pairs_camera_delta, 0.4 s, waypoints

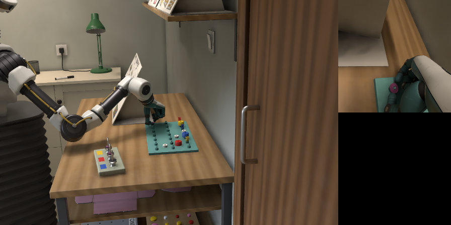R -74 51 1747, 3 95 31, 49 -28 82, 14, tips 17 26 106, 17 67 108, 7 44 74, -10 40 66, -21 39 60. Base. Camera 594, -3 -95 -30

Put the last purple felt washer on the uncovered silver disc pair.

position x=+1 y=+0 z=+0 rotation rx=+0.0 ry=+0.0 rz=-0.1 grip=-7 thumb thumb_x=+0 thumb_y=+5 thumb_z=+0 index index_x=+0 index_y=-5 index_z=+0 middle middle_x=+0 middle_y=+0 middle_z=+0 ring ring_x=+0 ring_y=+0 ring_z=+0 little little_x=+0 little_y=+0 little_z=+0 | base forward=+0 left=+0 turn_left=+0.0
